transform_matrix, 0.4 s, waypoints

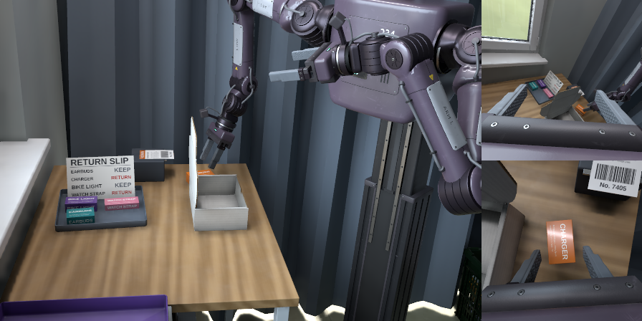R 116 -576 75, 40 -14 -91, -34 -94 0, 67. L 318 -102 519, 23 -94 -26, -93 -29 22, 110. Base. Camera 1247 676 792, -66 -64 -39, -71 70 6
right matrix: 0.853 -0.338 0.398 0.116 -0.307 -0.941 -0.142 -0.576 0.423 -0.002 -0.906 0.075; gripper: 0.067
left matrix: 0.283 -0.931 0.230 0.318 -0.196 -0.291 -0.937 -0.102 0.939 0.220 -0.265 0.519; gripper: 0.110
base: 0.000 0.000 0.000

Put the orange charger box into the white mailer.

right matrix: 0.853 -0.338 0.398 0.139 -0.307 -0.941 -0.141 -0.583 0.422 -0.002 -0.906 0.023
left matrix: 0.282 -0.931 0.230 0.318 -0.195 -0.291 -0.937 -0.102 0.939 0.220 -0.264 0.518
